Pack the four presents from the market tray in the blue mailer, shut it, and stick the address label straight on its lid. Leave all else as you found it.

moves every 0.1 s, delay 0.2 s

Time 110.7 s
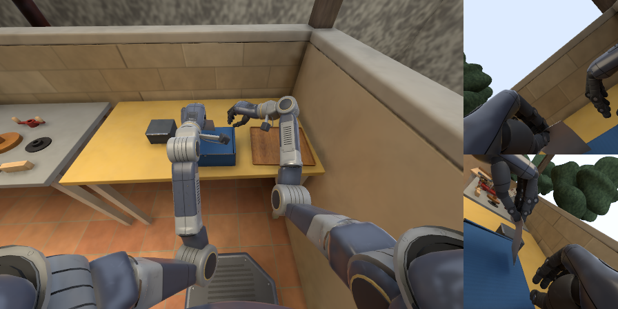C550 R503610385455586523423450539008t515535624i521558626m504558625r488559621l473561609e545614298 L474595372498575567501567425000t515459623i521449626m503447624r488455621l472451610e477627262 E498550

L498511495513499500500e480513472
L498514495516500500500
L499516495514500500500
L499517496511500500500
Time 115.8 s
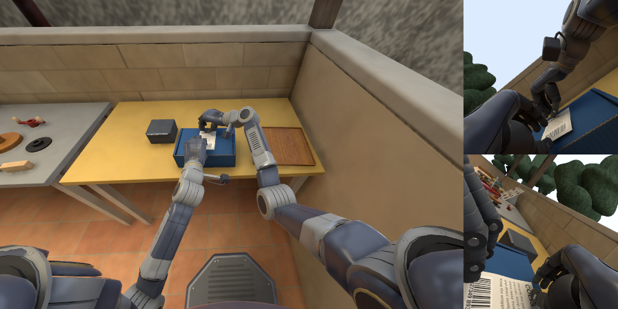C550 R471620387455586523423449539006t515537624i521558626m504558625r488559621l473561609e534613297 L474618356498571571502571429016t515468625i521438626m504438625r487437621l473435610e444636238 E498550

Rt497486502
Rt497485502
hold
R502503497 L500498499t500508500i500493500m500492500r500492500l500493500
R502500493t497485503 L499496498499501499500t500516500i500484500m500485500r500485500l500487500
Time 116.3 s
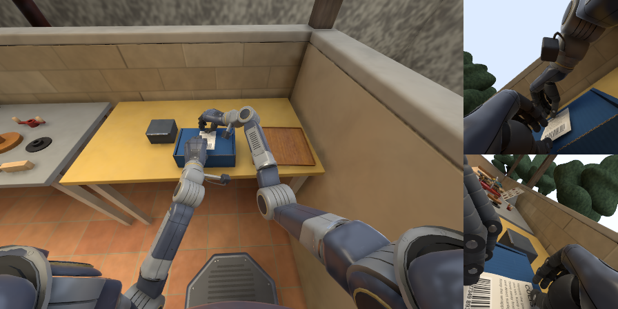C550 R471620387455586523423449539007t515536624i521558626m504558625r488559621l473561609e534613297 L474618356498571571502571429016t515468625i521438626m504438625r487437621l473435610e444636238 E498550

R502498488500501499500 L496492497497502498500t500521500i500480500m500484500r500480500l499483500
R501498483t500489502 L494487496496502498500m500486500l500487500
R500500480 L490483494495502497500
R500504479t502496501 L484482492494502497500l500496499
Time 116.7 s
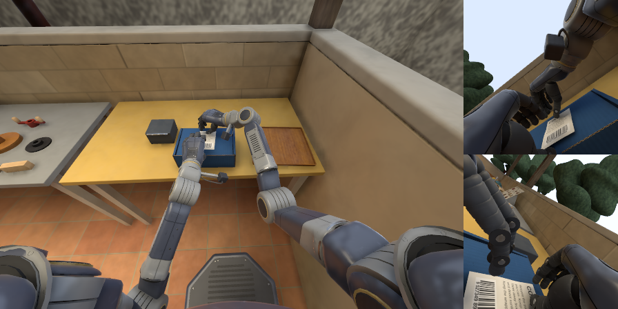C550 R471619383455586524424450540016t512528626i521558626m504558625r488559621l473561609e534616294 L472615355501574568502568426054t515488625i521418626m504420626r487417621l472417610e449636238 E498550

R500507482t503499501 L480483492495502498500
R499511488t504499501 L476485493496502498500m500499500
R499511494t505498501 L473487494497502498500l500499500
R498510496t506496501 L470489494498502499500
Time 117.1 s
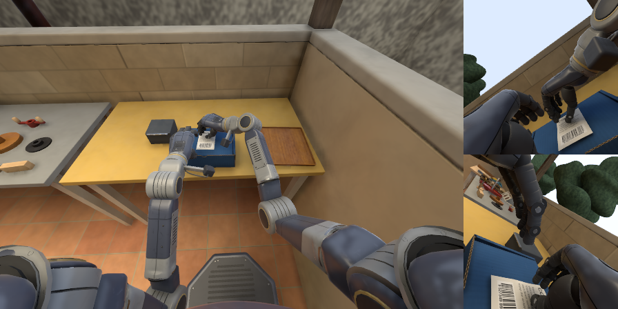C550 R471619377455586525424449540010t510533625i521558626m504558625r488559621l473561609e535620289 L464607352506579561502561421060t515491625i521416626m504416625r487416621l472414609e461635242 E498550

Rt507495501 L468491494498501499500
Rt508494501 L468491494498501498500
R497505496 L469491494498501499500
R498501495t507491502 L469490494498501499500
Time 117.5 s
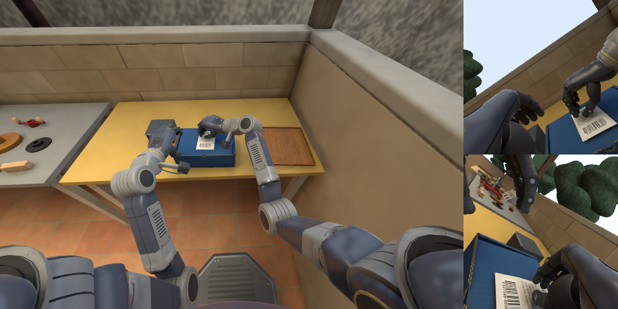C550 R471620377456586524424449540006t513538624i521558626m504558625r488559621l473561609e535620289 L450603349510580559501559419060t515491625i521416626m504416625r487415621l473413609e467633251 E498550

R499497491 L470490494498501499500
R500496485e498505492 L471491494498501499500
R500498481t500496501 L473492494498500499500
R500501480t498498501 L478492494498500499500
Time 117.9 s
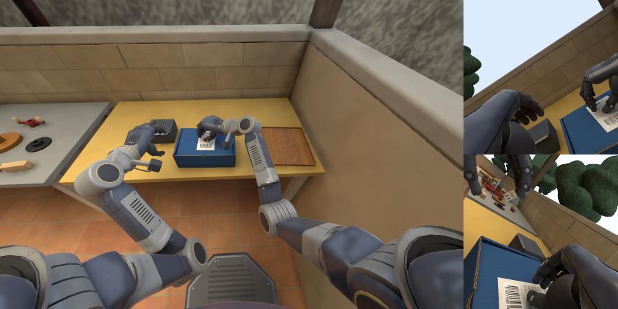C550 R471620372456587523423450540012t520531625i521558626m504558625r488559621l473561609e535622286 L437599347512582556501556417060t515491625i521416626m504416625r487415621l473413609e470628267 E498550

R500505483t496503500 L484494496
R501508490t496504500 L490497498499501500500
R500509496t498502500 L495499498
Rt500499500 L498499499
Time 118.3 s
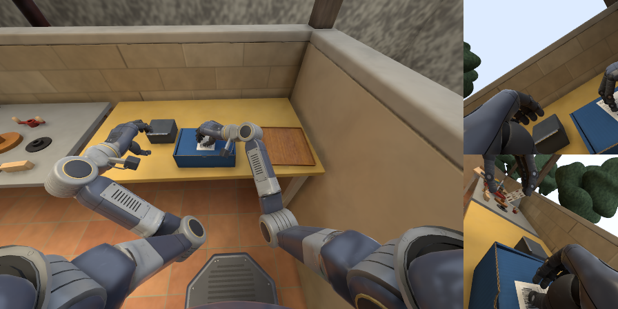C550 R471621366455586524424449540007t515536625i521558626m504558625r488559621l473561609e536625282 L429597345513583554500555416060t515491625i521416626m504416625r487415621l473413609e467625277 E498550

Rt500496500
Rt500494501
R499504499
Rt500493502
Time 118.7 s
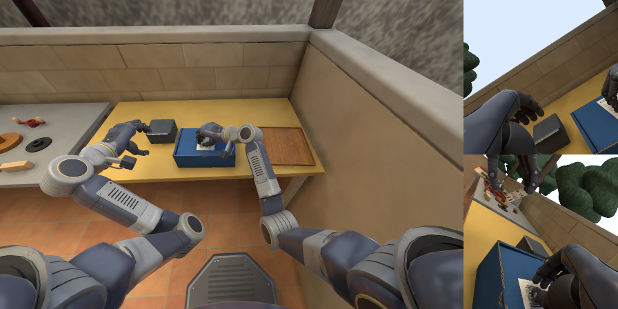C550 R471621366455586524423450540004t515539623i521558626m504558625r488559621l473561609e536625281 L429597345513583554500554416060t515491625i521416626m504416625r487415621l473413609e467624278 E498550

Rt500487502i500505500m500505501r500504500l500504500
R500501500t500476502i500513500m500513501r500513500l499512500
R500497499t501464500i500520500m500518500r500519500l500516501
R503491498t501459499i500518500m500516500l500515500
R507486497499501500500t501463498m500512500r500511500l501511499
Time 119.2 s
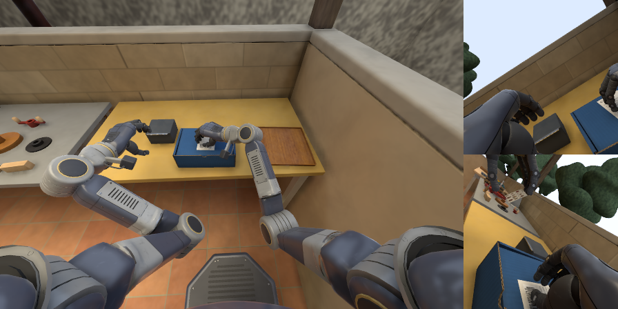C550 R471620366455586524424449540027t515528623i521570626m504570626r488571622l472572610e536625282 L429597345513583554500554416060t515491625i521416626m504416625r487415621l473413609e467624278 E498550

R515482495499505500500t500475497m500506500l500507499
R522479491500508501500t501489498i500502500
R531478486499510502500t499511502
R538480484499512502500t499517503
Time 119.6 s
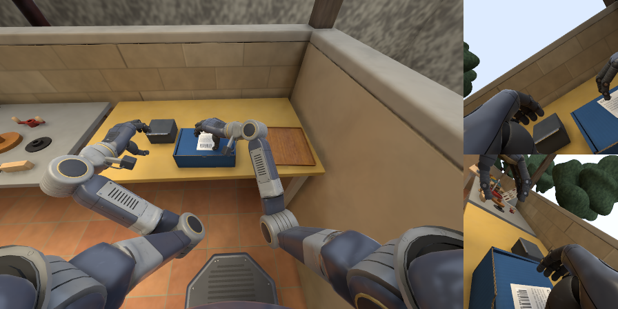C550 R476612363457586526427449545074t516493621i521581626m504582625r488582622l473584609e537626280 L429597345513583554500554416060t515491625i521416626m504416625r487415621l473413609e467624278 E498550

R541482483499514503500t499516502
R542483482499514503500t499509501
R543483482499514502500
R542484483498514502500
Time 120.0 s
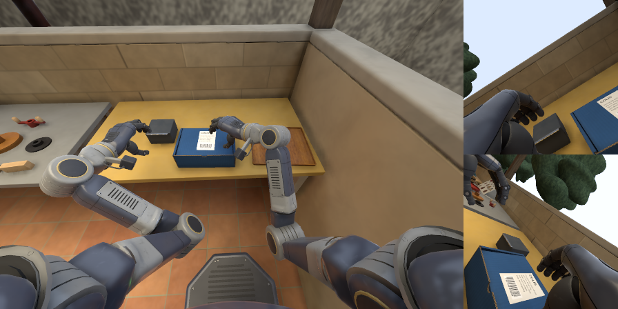C550 R494604356459585533440447560057t515510624i521582626m504582625r488582622l472584609e541630273 L429596345513583554500554416060t515491625i521416626m504416625r487415621l473413609e467624278 E498550

R537485485498512502500t500501500
R530488487499510501500
R521492491499507501500
R512495494499504501500
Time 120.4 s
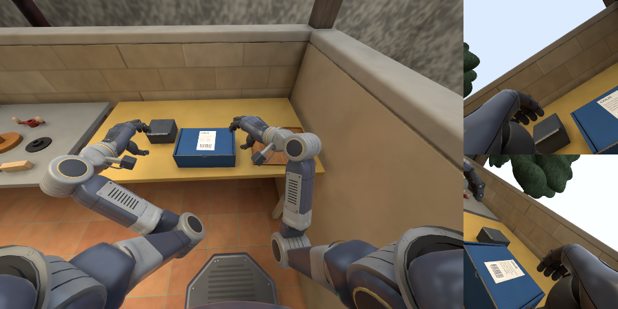C550 R510598350463584539454447571055t515512625i521582626m504582625r488582622l472584609e544632269 L429596345513583554500554416060t515491625i521416626m504416625r487415621l473413609e467624278 E498550

R505497497
hold
hold
hold
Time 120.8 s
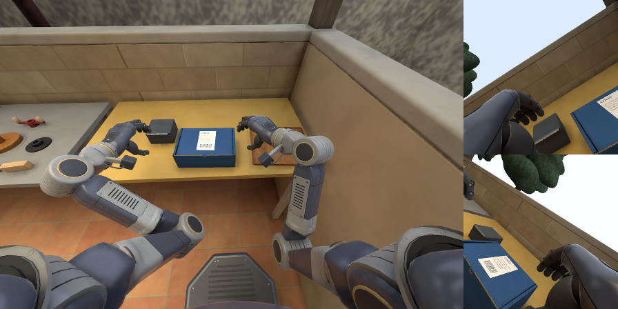C550 R514597348464584540457447573055t515512625i521582626m504582625r488582622l472584609e544632269 L429597345513583554500554416060t515491625i521416626m504416625r487415621l473413609e467624278 E498550

hold
hold
hold
hold
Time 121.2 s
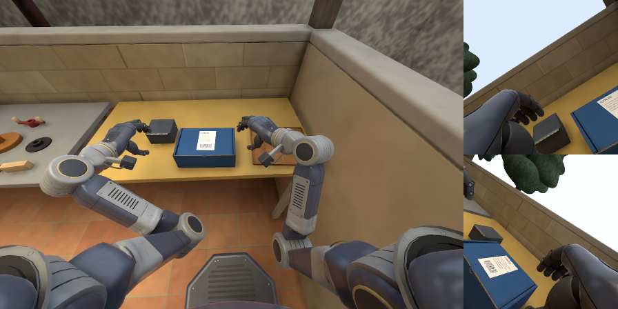C550 R514597348464584540457447573055t515512625i521582626m504582625r488582622l472584609e544632269 L429597345513583554500554416060t515491625i521416626m504416625r487415621l473413609e467624278 E498550

hold
hold
hold
hold
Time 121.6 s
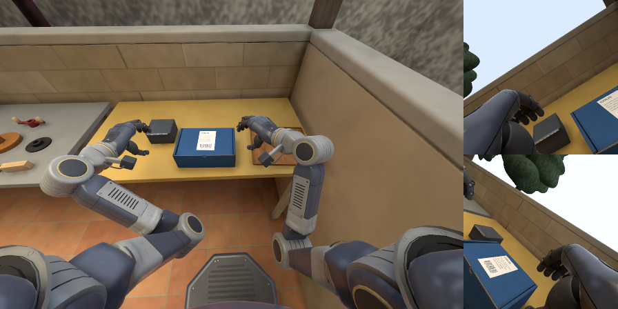C550 R514597348464584540457447573055t515512625i521582626m504582625r488582622l472584609e544632269 L429597345513583554500554416060t515491625i521416626m504416625r487415621l473413609e467624278 E498550

done
